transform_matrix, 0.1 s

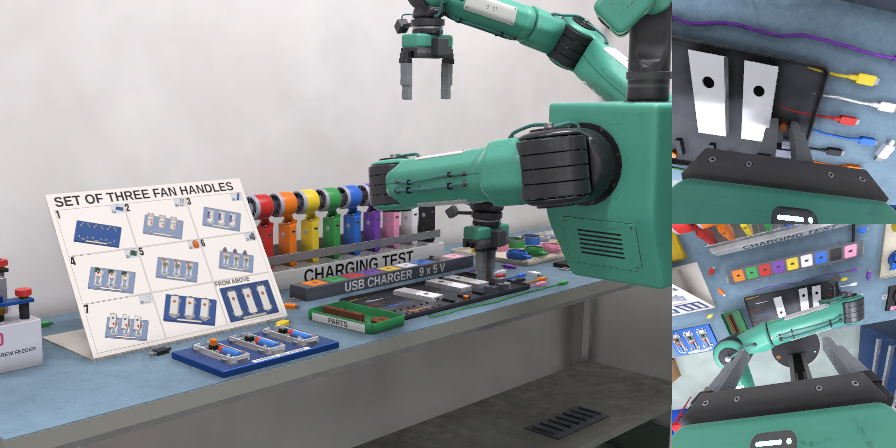R 536 34 1236, 0 0 -100, 0 -100 0, 110. L 527 -166 818, 1 0 -100, 0 -100 0, 18. Base. Camera -766 1495 1255, 73 -67 -15, -68 -73 0
right matrix: 1.000 0.000 -0.003 0.536 0.000 -1.000 0.000 0.034 -0.003 0.000 -1.000 1.236; gripper: 0.110
left matrix: 1.000 -0.001 0.006 0.527 -0.001 -1.000 0.001 -0.166 0.006 -0.002 -1.000 0.818; gripper: 0.018
base: 0.000 0.000 0.000

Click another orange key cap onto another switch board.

right matrix: 1.000 0.000 -0.001 0.536 0.000 -1.000 -0.002 0.033 -0.001 0.002 -1.000 1.236
left matrix: 1.000 -0.001 0.006 0.527 -0.001 -1.000 0.001 -0.166 0.006 -0.001 -1.000 0.818; gripper: 0.000
